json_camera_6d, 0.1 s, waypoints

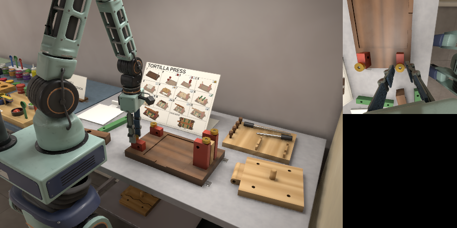R -142 81 1077, 0 89 46, -28 44 -85, 38. Base. Camera 1500, 0 -89 -45
{"arm": {"position": [-0.142, 0.081, 1.077], "rotation": [0.961, 0.126, -0.245, -0.276, 0.443, -0.853], "gripper": 0.038}, "base": [0.000, 0.000, 0.000]}

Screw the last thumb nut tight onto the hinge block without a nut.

{"arm": {"position": [-0.142, 0.082, 1.077], "rotation": [0.947, 0.147, -0.286, -0.322, 0.437, -0.840], "gripper": 0.019}, "base": [0.000, 0.000, 0.000]}
